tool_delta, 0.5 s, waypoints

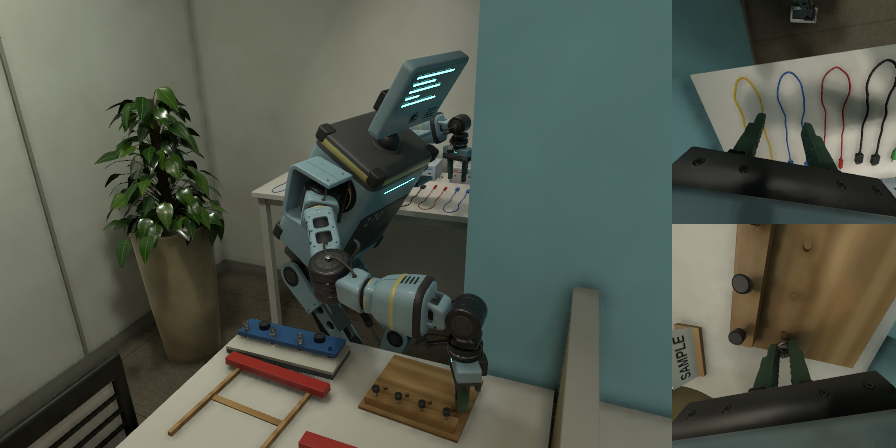R 226 762 843, 0 100 0, 3 0 100, 15. L 445 616 1916, 0 100 1, -69 -1 72, 50. Base. Camera 1547, -2 38 92, 100 5 0

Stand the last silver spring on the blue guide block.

R650593462501500483492 L500500500 B500500500
